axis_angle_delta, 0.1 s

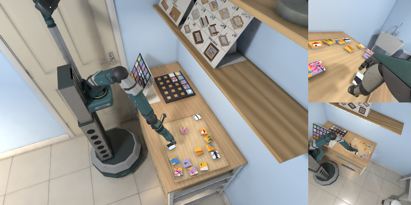R 447 -475 60, 32 7 -95, 22 -97 0, 38, tips 16 11 124, 15 83 126, 6 43 74. Base. Camera 162 -1058 1227, 19 62 -76, 93 -36 -6

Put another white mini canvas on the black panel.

position: -1.7 -2.3 -1.2; rotation: -0.04 -0.16 -0.99 3.0; thumb: 0.0 0.0 0.0; middle: 0.0 0.0 0.0
base: 0.0 0.0 0.0
